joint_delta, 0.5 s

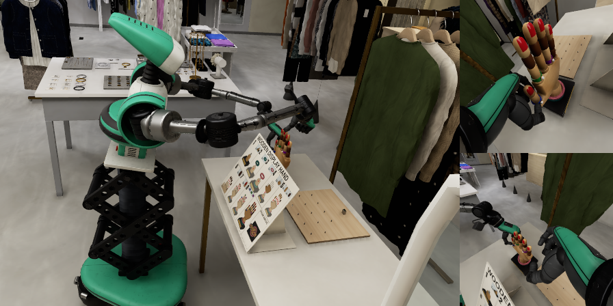R joints 113 38 -99 68 133 -61 -2, 610 -94 326, -30 42 -86, 82 57 -1, 26, tips 16 19 106, 16 75 108, 6 44 74, -10 40 66, -21 39 59. L joints 78 38 -74 79 85 -51 9, 616 81 122, -14 -25 -96, -86 51 -1, 10, tips 18 -30 106, 17 -65 108, 6 -44 67, -10 -42 60, -21 -40 54. Torso joints 231. Base. Camera 144 -1399 937, 15 86 -48, 99 -12 10

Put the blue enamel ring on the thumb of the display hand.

R500500500500500500500499t500501500i500500500m500500500r500500500l500500500 L501497501495502499497499t500501500i500500500m500500500r500500499l500500500 B500500500
